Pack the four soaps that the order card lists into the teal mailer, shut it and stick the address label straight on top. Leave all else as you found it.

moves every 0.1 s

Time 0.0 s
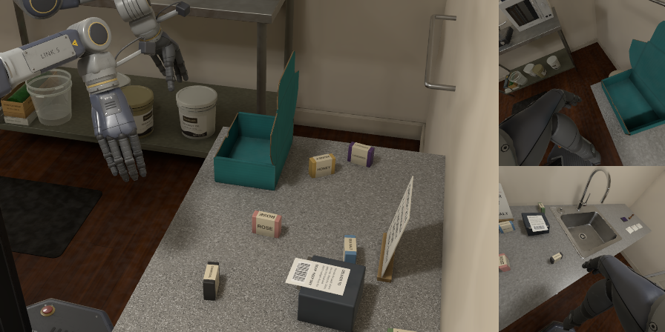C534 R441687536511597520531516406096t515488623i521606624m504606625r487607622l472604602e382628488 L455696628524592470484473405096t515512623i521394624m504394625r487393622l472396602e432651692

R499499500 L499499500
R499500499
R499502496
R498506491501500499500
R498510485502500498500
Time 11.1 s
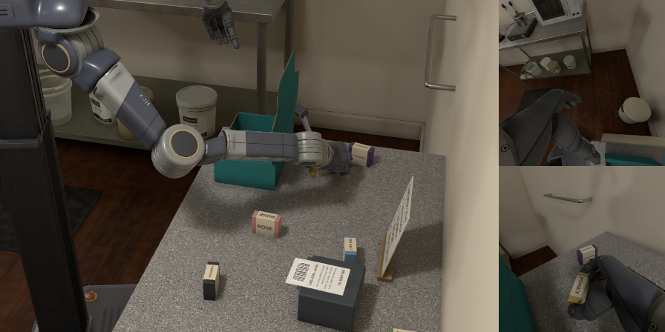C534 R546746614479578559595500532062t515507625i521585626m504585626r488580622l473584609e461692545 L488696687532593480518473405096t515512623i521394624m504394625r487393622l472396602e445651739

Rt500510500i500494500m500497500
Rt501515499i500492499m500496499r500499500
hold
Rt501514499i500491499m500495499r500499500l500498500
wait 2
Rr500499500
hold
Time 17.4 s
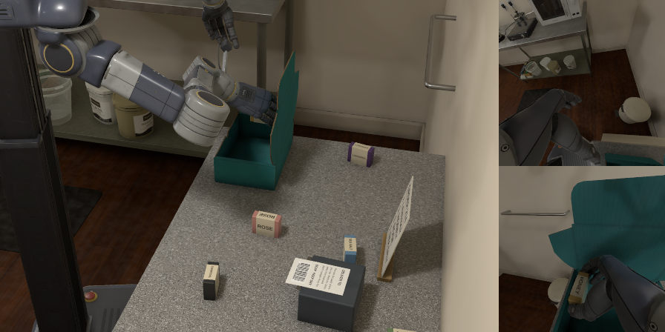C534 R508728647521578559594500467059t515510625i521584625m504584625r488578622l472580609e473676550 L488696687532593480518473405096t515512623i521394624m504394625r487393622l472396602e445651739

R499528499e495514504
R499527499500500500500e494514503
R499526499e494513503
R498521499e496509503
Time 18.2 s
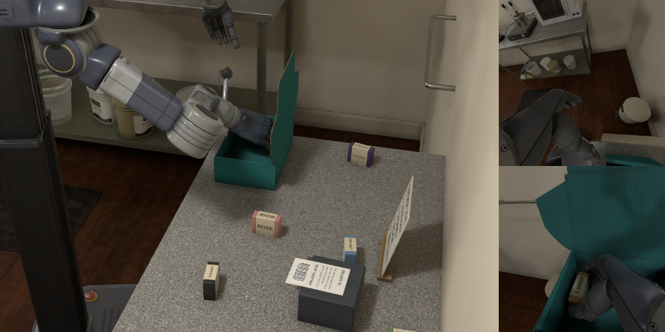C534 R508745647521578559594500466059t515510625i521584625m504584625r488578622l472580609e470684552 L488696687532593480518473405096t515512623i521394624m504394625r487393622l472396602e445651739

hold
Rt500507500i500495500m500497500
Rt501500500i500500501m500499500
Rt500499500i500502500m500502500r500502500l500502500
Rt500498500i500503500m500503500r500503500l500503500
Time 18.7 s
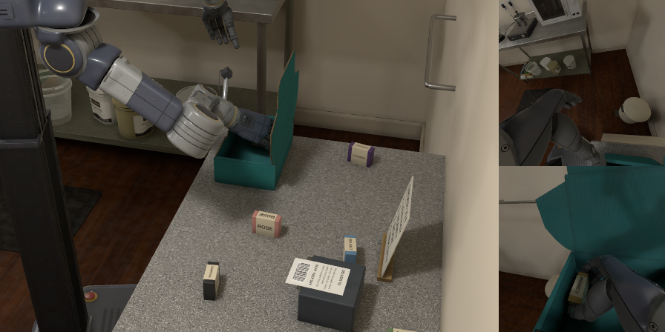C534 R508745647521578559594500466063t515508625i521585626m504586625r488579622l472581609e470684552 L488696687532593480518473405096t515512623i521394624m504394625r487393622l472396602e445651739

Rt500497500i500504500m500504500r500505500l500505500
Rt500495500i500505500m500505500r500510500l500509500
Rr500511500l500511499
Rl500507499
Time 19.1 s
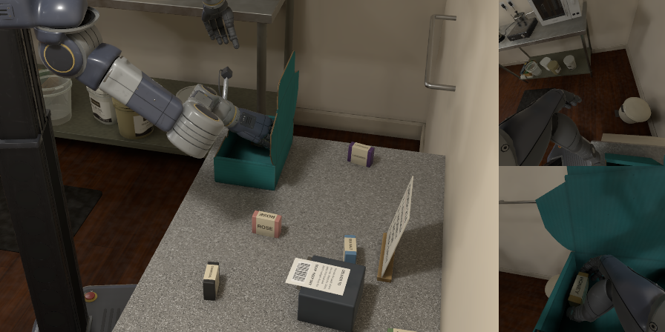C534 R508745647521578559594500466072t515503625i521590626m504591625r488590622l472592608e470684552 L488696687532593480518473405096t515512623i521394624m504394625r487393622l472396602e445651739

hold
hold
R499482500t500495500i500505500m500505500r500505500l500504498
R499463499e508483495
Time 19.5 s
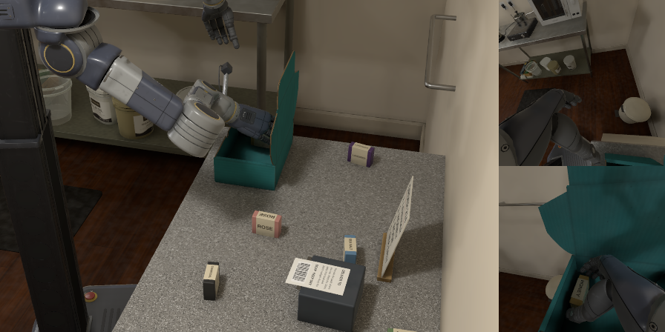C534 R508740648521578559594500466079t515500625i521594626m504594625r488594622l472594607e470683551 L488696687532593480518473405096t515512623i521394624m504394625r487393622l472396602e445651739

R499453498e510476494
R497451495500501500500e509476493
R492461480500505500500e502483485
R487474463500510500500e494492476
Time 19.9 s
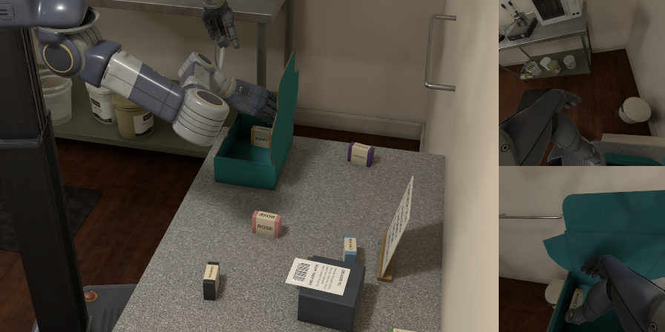C534 R506721641524578558592500461083t515498625i521595626m504596625r488596622l473594607e473673547 L488696687532593480518473405096t515512623i521394624m504394625r487393622l472396602e445651739

R485485454500513501500e488499472
R483494450499513501500e485502471
R483497449499514501500e483502470
R483497449500514501500e480501471
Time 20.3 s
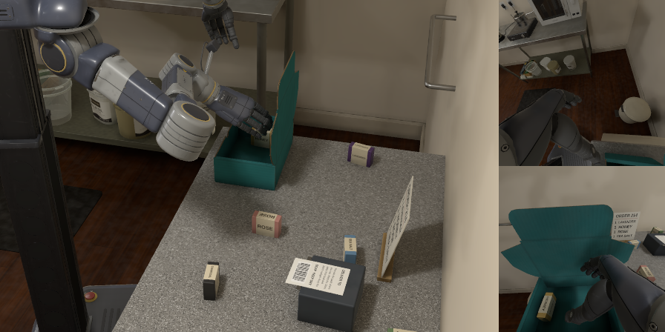C534 R499718619535579551582501443083t515498625i521595626m504596625r488596622l473594607e467673534 L488696687532593480518473405096t515512623i521394624m504394625r487393622l472396602e445651739

R483497449500514501500e472509469
R484498449499515501500e466515469
R487498449499516501500e468508471
R492498448499516501500e464506472
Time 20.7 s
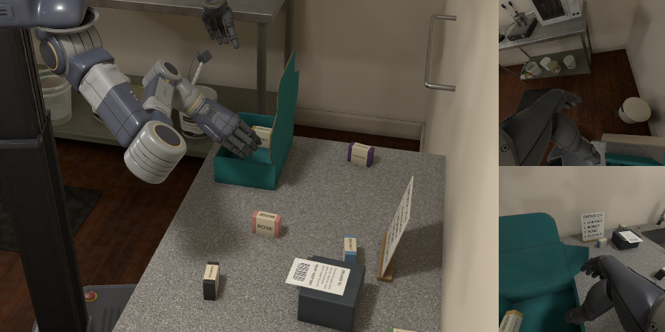C534 R493717596544580541567501426083t515498625i521595626m504596625r488596622l473594607e453676520 L488696687532593480518473405096t515512623i521394624m504394625r487393622l472396602e445651739

R501500448499517501500e461508474
R510501450500517501500e467502481
R519502454499517501500e479498487
R527504458499517501500e489499494
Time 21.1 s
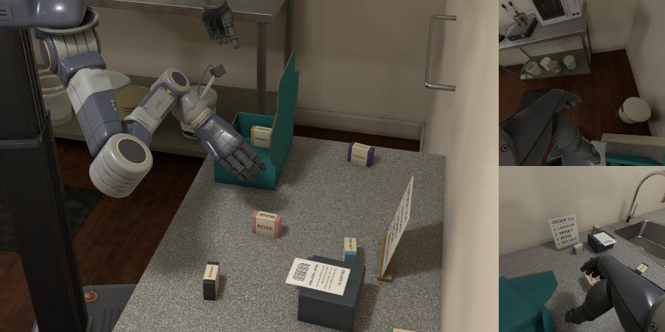C534 R500717574552581528545502411083t515498625i521595626m504596625r488596622l473594607e439678511 L488696687532593480518473405096t515512623i521394624m504394625r487393622l472396602e445651739

R535505464499517501500e500502500
R540505468499516501500e509502506
R542506472499515501500e515502509
R543506475499514500500e520501512
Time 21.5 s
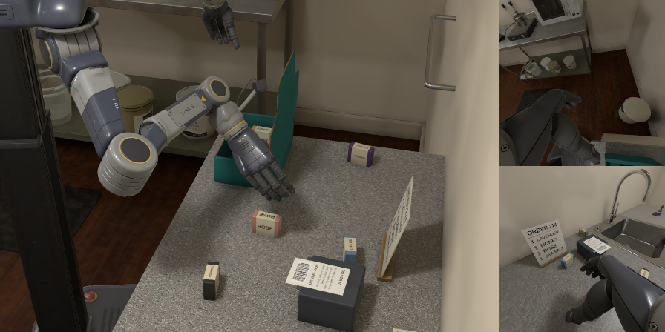C534 R518720559555582514523501403083t515498625i521595626m504596625r488596622l473594607e441678513 L488696687532593480518473405096t515512623i521394624m504394625r487393622l472396602e445651739

R543506475499514500500e522500514
R544505475499514500500e524499517
R544506475499514500500e526498519
R542506476499513500500e526497521
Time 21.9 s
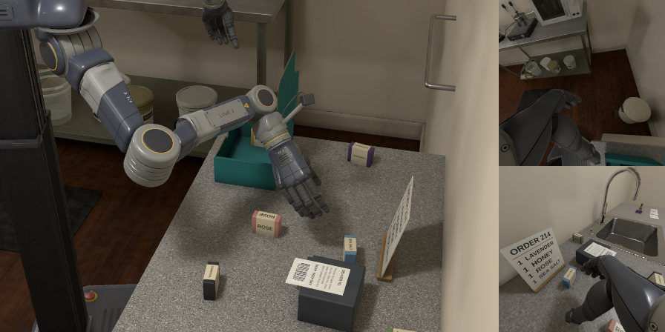C534 R538724547556583501501500400083t515498625i521595626m504596625r488596622l473594607e452678520 L488696687532593480518473405096t515512623i521394624m504394625r487393622l472396602e445651739

R537504480500511500500e524496521
R529503484500509500500e521495519
R515501491499505500500
R503499497
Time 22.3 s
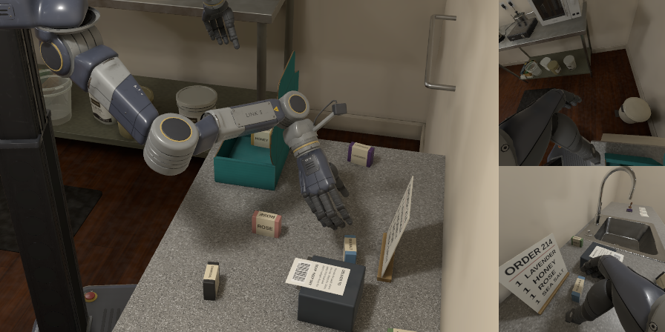C534 R549725541555583495490500400083t515498625i521595626m504596625r488596622l473594607e460676527 L488696687532593480518473405096t515512623i521394624m504394625r487393622l472396602e445651739

hold
hold
hold
hold
R499501501
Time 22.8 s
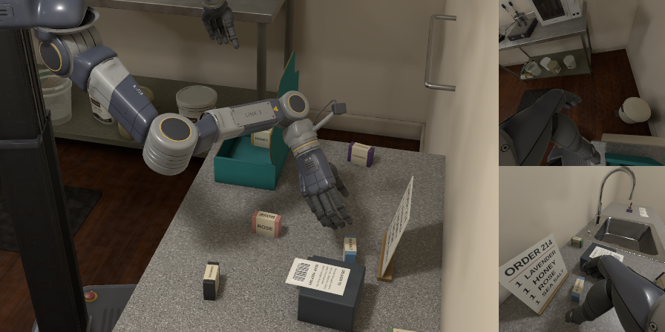C534 R549725541556583494490500400083t515498625i521595626m504596625r488596622l473594607e460676527 L488696687532593480518473405096t515512623i521394624m504394625r487393622l472396602e445651739

hold
R499500501
hold
hold
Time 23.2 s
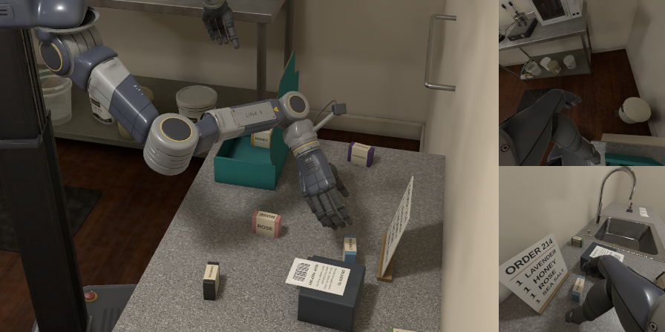C534 R549725541556583494490500400083t515498625i521595626m504596625r488596622l473594607e460676527 L488696687532593480518473405096t515512623i521394624m504394625r487393622l472396602e445651739

hold
R501509493
R504520486
R505527481
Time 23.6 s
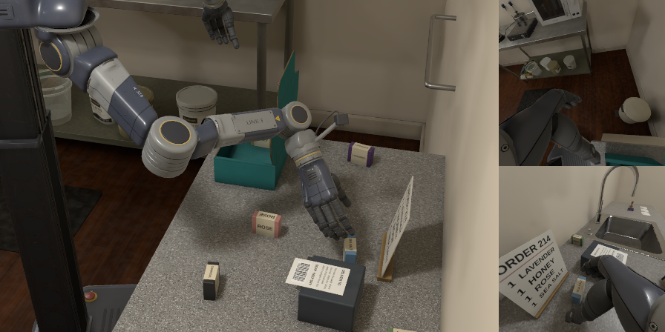C534 R551731537556583494490500400083t515498625i521595626m504596625r488596622l473594607e459678527 L488696687532593480518473405096t515512623i521394624m504394625r487393622l472396602e445651739

R506528481
R504526485e501506505
R502522491
R500519496
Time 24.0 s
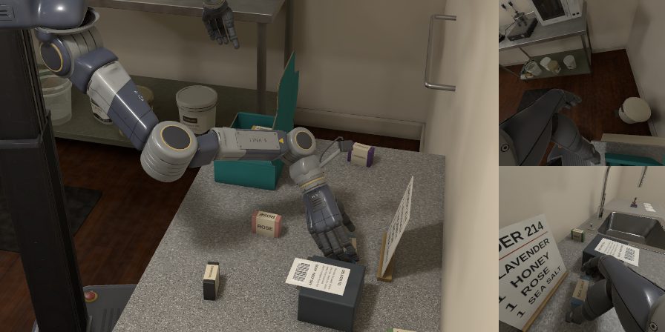C534 R553743531556583494490500400083t515498625i521595626m504596625r488596622l473594607e459681529 L488696687532593480518473405096t515512623i521394624m504394625r487393622l472396602e445651739

R499516499
R499509500
hold
hold
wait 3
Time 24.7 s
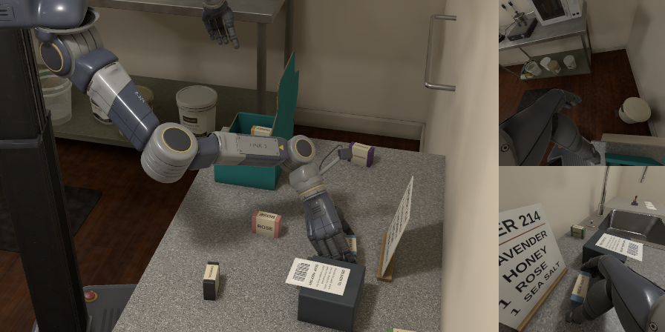C534 R553747531556583494490500400083t515498625i521595626m504596625r488596622l473594607e458683530 L488696687532593480518473405096t515512623i521394624m504394625r487393622l472396602e445651739

R498498499
hold
hold
hold
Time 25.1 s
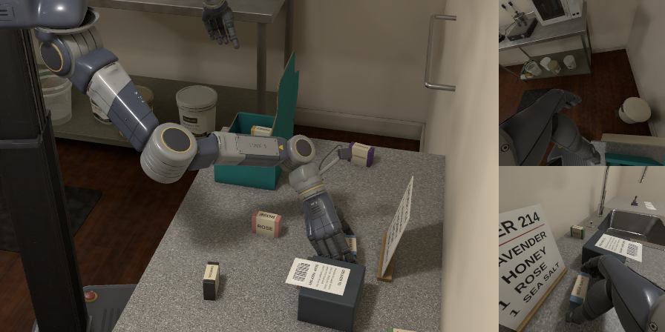C534 R552746531556583494490500400083t515498625i521595626m504596625r488596622l473594607e458683530 L488696687532593480518473405096t515512623i521394624m504394625r487393622l472396602e445651739

Rt500507500i500492500m500492500r500492500l500491502
Rt500511500i500489500m500488500r500489500l500487502
Rt500510500i500489500m500488500r500489500l500494501
Rt500510500i500490500m500494500r500490500
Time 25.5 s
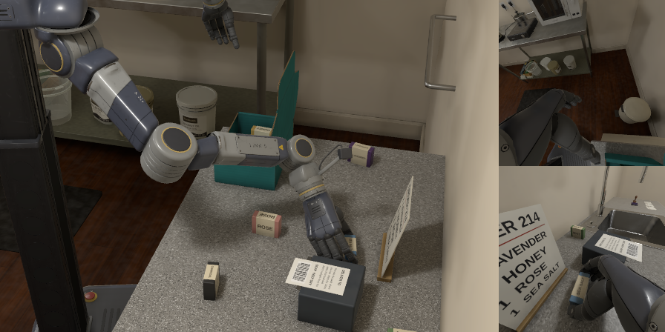C534 R552746531556583494490500400062t515507625i521584626m504584625r488585622l473584610e458683530 L488696687532593480518473405096t515512623i521394624m504394625r487393622l472396602e445651739

Rt500503500i500496500m500495500r500495500l499499499
Rt500501500i499500500m500499500r500496500
Rt500507500i500498500m500498500
Rt500514499i500495499m500497499
Rt500514499i500494499
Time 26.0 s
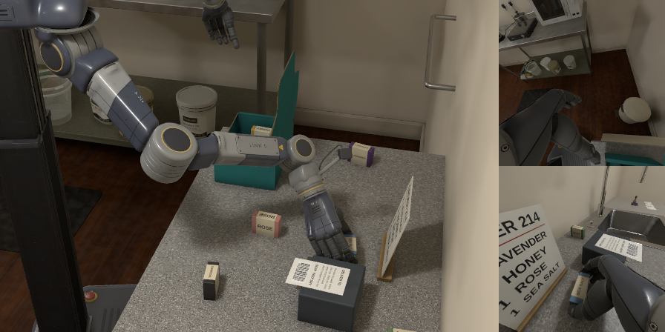C534 R552746531556583494490500400060t515508625i521583626m504584626r488579622l472581609e458683530 L488696687532593480518473405096t515512623i521394624m504394625r487393622l472396602e445651739

R499499500t501515499i500492499m500494499r500498500l500498500
Ri500490500m500492499r500497500l500497500
hold
Rm500493499
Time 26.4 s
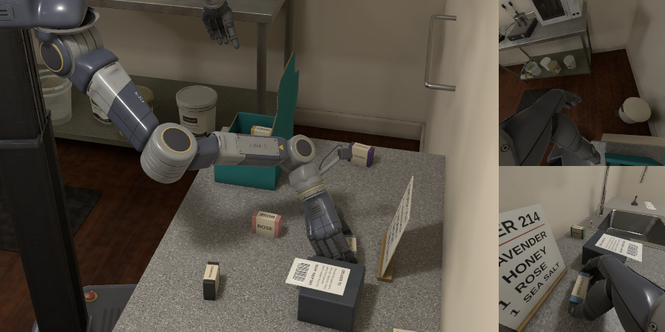C534 R553746531556583494490500400059t515509625i521583625m504583625r488577622l472579609e458683530 L488696687532593480518473405096t515512623i521394624m504394625r487393622l472396602e445651739

R499492500
R499480500
R499469500e502487492
R498462500e502483490
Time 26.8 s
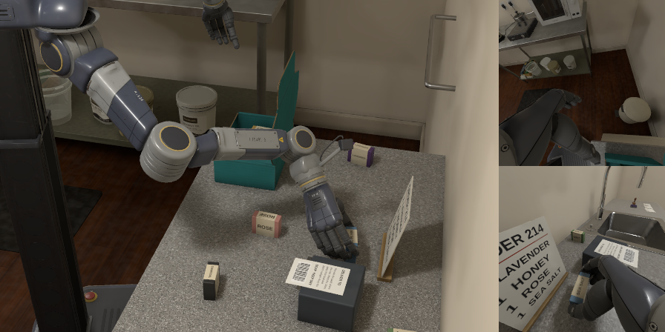C534 R553739531556583494490500400059t515509625i521583626m504583625r488576622l472579609e458680528 L488696687532593480518473405096t515512623i521394624m504394625r487393622l472396602e445651739

R498459500e503483491
R499459500e502484492
R499463500e503485494
R499470500e503487496
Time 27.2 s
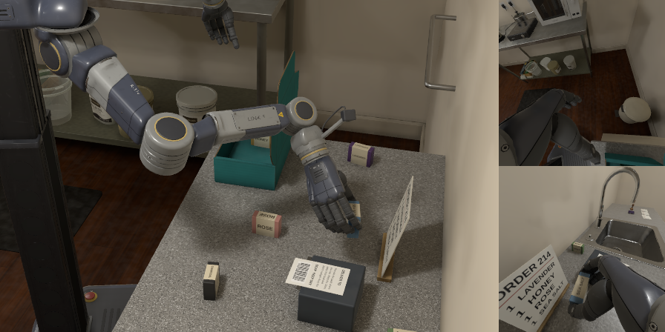C534 R552721531556583494490500400059t515509625i521583626m504583625r488576622l472579609e459673523 L488696687532593480518473405096t515512623i521394624m504394625r487393622l472396602e445651739

R499480500
R499491500
R499497500
hold
hold
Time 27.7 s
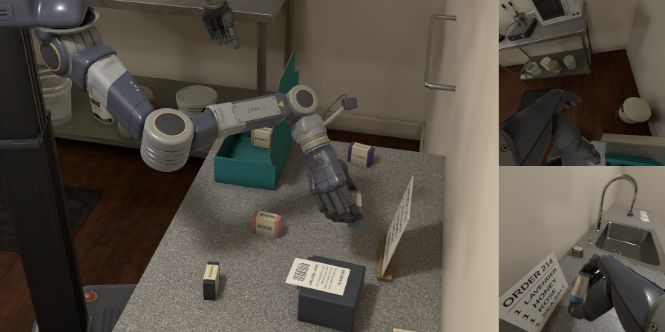C534 R552716531556583494490500400059t515509625i521583626m504583625r488576622l472579609e459671523 L488696687532593480518473405096t515512623i521394624m504394625r487393622l472396602e445651739

B500502497
B500510488
B500520475
B501530462
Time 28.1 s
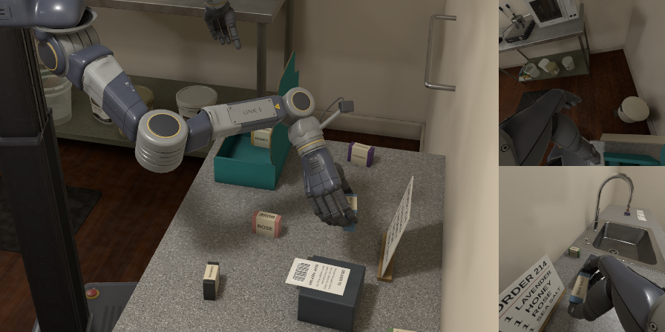C534 R549717528555583493486500401059t515509625i521583626m504583625r488576622l472579609e455671524 L490696686531593479514474404096t515512623i521394624m504394625r487393622l472396602e450651741

B502538452
B502546443
B502551435
B503555430
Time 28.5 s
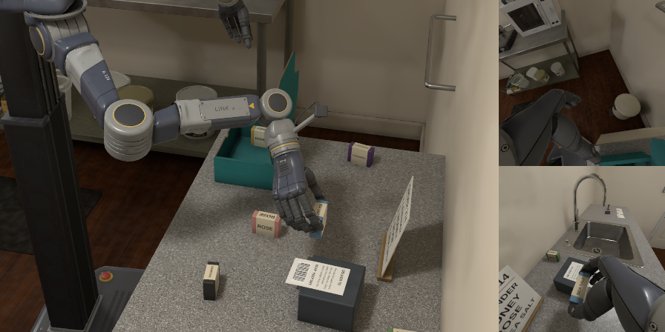C534 R530716522553583483470500405059t515509625i521583626m504583625r488576622l472579609e437671534 L500696688527593474497473404096t515512623i521394624m504394625r487393622l472396602e469651748

B503557427
B503557427
B504555429
B503552433
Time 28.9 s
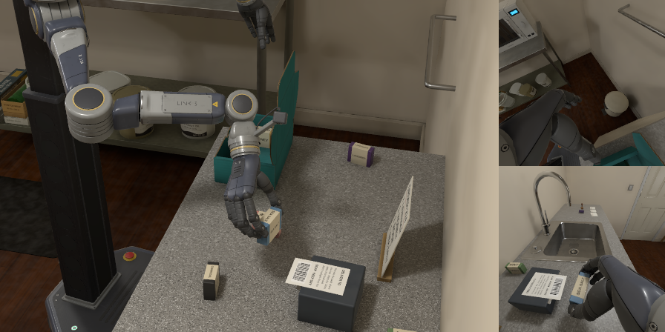C534 R505716518548583471449500414059t515509625i521583626m504583625r488576622l472579609e417671550 L513696686521593468476473407096t515512623i521394624m504394625r487393622l472396602e497651751

B502547440
B502540449
B502532459
B500523470
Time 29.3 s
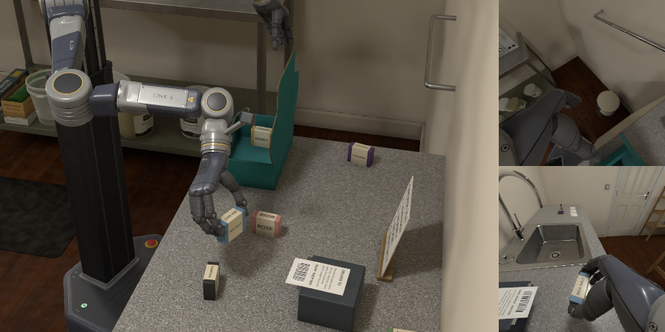C534 R487716518543583464436500424059t515509625i521583626m504583625r488576622l472579609e405671564 L522696683515592465461473412096t515512623i521394624m504394625r487393622l472396602e517651749

B500513483
hold
hold
hold
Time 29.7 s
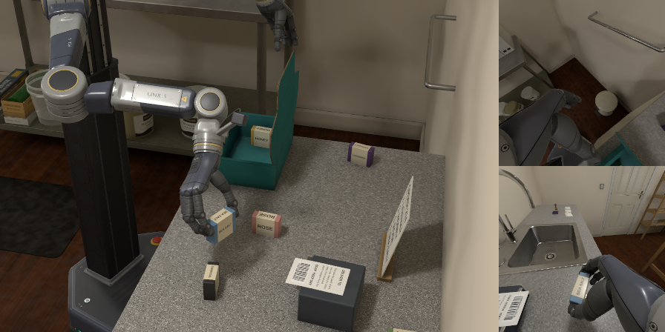C534 R484716518542583463433500425059t515509625i521583626m504583625r488576622l472579609e403671566 L524696682514593465458473413096t515512623i521394624m504394625r487393622l472396602e520651748

hold
hold
hold
R500499514500494500500
